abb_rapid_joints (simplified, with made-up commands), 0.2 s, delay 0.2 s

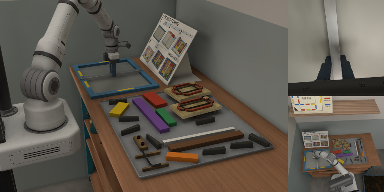R joints -45 39 95 0 46 47, 460 407 24, -1 0 -100, -3 -100 0, 20. Torso joints 447. Base. Camera -35 -1199 692, 35 83 -43, 92 -39 -1
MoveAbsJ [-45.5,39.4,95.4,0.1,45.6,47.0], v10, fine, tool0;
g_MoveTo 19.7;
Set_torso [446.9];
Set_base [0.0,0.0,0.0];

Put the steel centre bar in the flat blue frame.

MoveAbsJ [-45.6,39.7,95.1,0.2,45.7,47.0], v10, fine, tool0;
g_MoveTo 10.3;
